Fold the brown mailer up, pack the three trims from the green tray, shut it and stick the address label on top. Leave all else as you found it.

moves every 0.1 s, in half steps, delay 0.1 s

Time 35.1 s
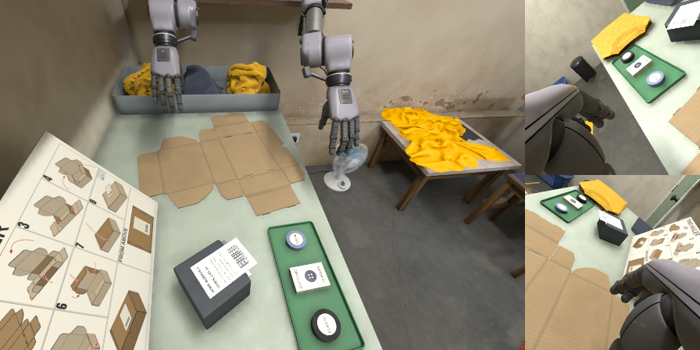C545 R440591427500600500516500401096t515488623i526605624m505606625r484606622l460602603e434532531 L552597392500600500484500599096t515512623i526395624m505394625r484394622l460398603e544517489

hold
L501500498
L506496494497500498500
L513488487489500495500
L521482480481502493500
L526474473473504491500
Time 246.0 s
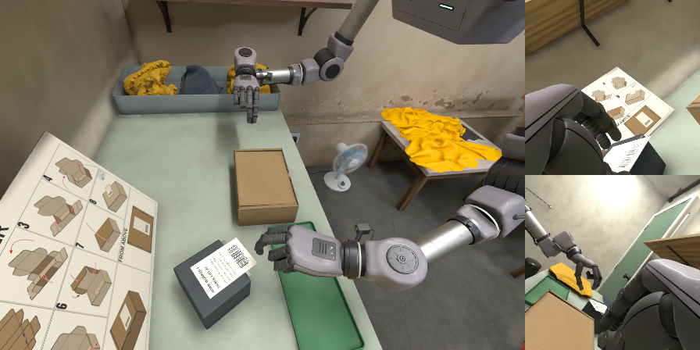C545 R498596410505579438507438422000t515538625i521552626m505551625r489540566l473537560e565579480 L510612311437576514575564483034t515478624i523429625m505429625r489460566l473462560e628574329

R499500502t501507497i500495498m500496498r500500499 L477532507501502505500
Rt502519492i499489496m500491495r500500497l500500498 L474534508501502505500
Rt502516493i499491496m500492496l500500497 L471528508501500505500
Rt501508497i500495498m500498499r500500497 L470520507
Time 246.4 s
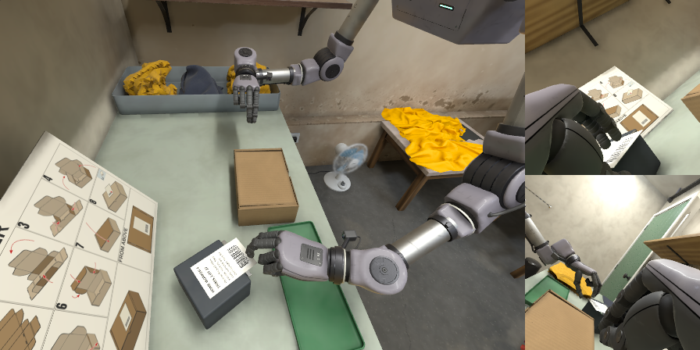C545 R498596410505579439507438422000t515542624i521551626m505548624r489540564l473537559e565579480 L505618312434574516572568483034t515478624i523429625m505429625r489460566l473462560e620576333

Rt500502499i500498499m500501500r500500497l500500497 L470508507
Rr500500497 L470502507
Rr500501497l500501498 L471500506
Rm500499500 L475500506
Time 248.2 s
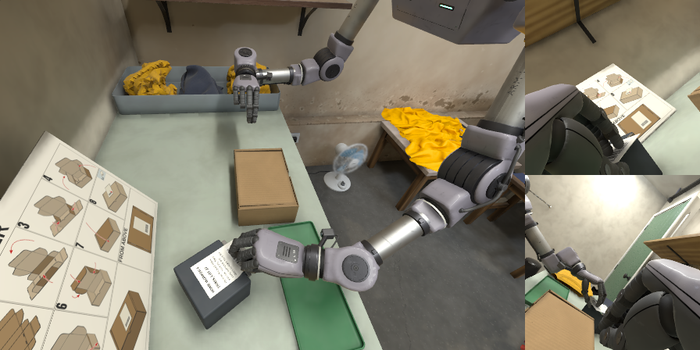C545 R498596410505579438507438422000t515541624i521551625m505549625r488541560l473538554e565579480 L495620315434573516571568484013t515468625i522440625m505439626r489460566l473462560e609577337

Lt500497499i500502499m500503499
Lt501492498i500504498m500506498r500499499l500500499
Lt501491498m500505498r500499498l500500498
Lr500500497l500500497
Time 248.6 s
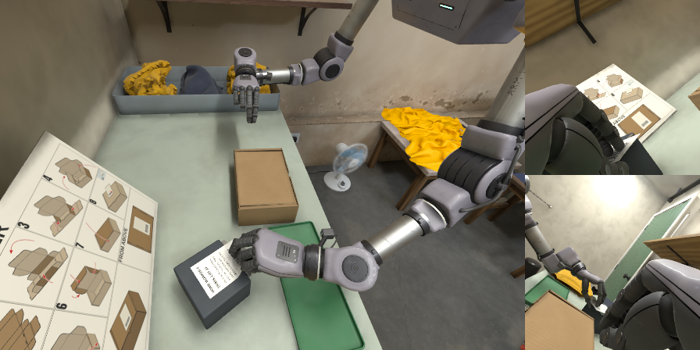C545 R498596410505579438507438422000t515541624i521551625m505549625r488541560l473538554e565579480 L495620315433573516571568484011t515467624i521442625m505440626r489460565l473462559e609577337

Lr500500498
Lr500500498
hold
hold
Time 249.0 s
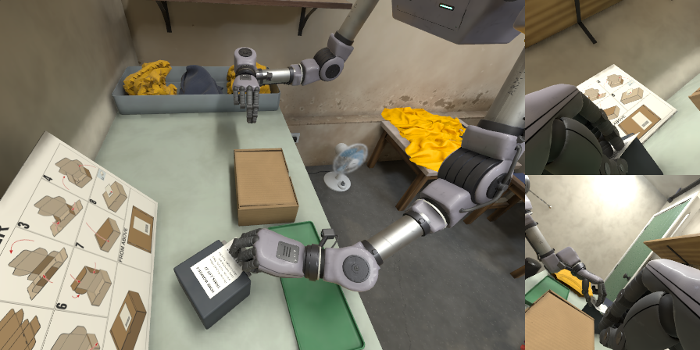C545 R498596410505579438507438422000t515541624i521551625m505549625r488541560l473538554e565579480 L495620314433573516571569484009t515465624i521442625m505440625r489460563l473462557e609577337

L499492502
L501476503
Rt501504499i500497499 L502462504
L502458504t501495499i500505499m500502500r500499499l500499499
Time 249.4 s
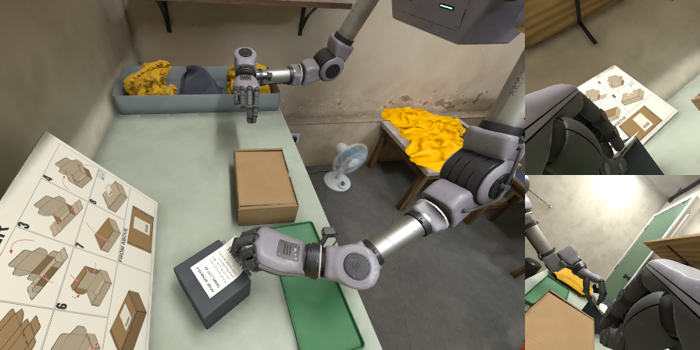C545 R498596410505579438507438422000t515541624i521551625m505549625r488541560l473538554e565579480 L495617315433573515571568484004t514463623i521442625m505444624r489460562l473462556e610577336

L501450503t501495498l500499498
L493440503t501494498i500503499m500503499r500499498
L482438510t501494498i500503499m500503499l500500498
Rt500503499 L471434520t501493498i500504498m500504498r500500498
